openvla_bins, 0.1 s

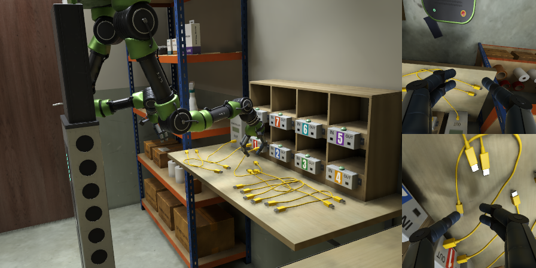R 238 86 1637, -3 94 34, -98 4 -20, 34, tips 0 -24 144, 12 27 146, -12 26 145. L -196 18 1785, 29 90 33, -42 -19 89, 46, tips 0 32 145, 12 -32 146, -12 -31 146. Base. Camera 1402, -5 -97 -23

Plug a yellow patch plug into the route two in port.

131 130 130 128 129 128 94 128 128 128 128 128 128 128 128 128 128 128 128 128 128 128 94 128 128 128 128 128 128 128 128 128 128 128 128
